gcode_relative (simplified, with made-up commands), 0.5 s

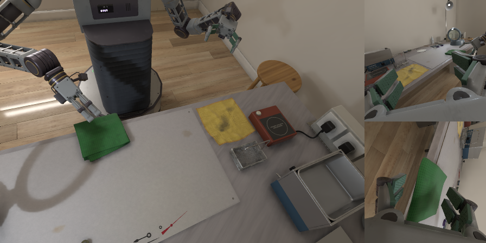R 596 -203 24, 68 47 -56, 61 6 79, 90. L 469 359 154, 76 -65 -7, -63 -76 15, 112. Camera 1093 -167 691, -46 33 -82, 38 91 15

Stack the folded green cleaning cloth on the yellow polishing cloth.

T1 G91 G1 X24.3 Y-2.8 Z-14.2 A0.0 B0.2 C1.7 S74.2
